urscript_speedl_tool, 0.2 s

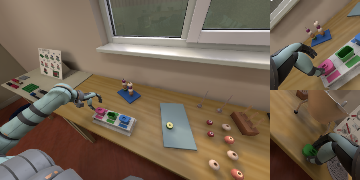R 710 546 -151, -14 99 4, 31 0 95, 30, tips 13 17 104, 18 60 105, 3 60 105. L -261 429 366, 13 99 -4, -38 1 -92, 45, tips 13 -10 104, 18 -68 105, 4 -68 105. Base. Head 29 33. Camera 562, -6 67 74, 100 9 0

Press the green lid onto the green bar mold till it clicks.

speedl(in_tool([0.001, -0.002, -0.006, 0.00, 0.00, 0.00]), a=5) # right
rq_move(208) # right
set_thumb([0.000, 0.000, 0.000]) # right
set_index([0.000, 0.000, 0.000]) # right
set_middle([0.000, 0.000, 0.000]) # right
speedl(in_tool([0.000, 0.000, 0.000, 0.00, 0.00, 0.00]), a=5) # left
rq_move(112) # left
set_thumb([0.000, 0.000, 0.000]) # left
set_index([0.000, 0.000, 0.000]) # left
set_middle([0.000, 0.000, 0.000]) # left
set_base([0.000, 0.000, 0.00])
set_head([0.00, 0.00])
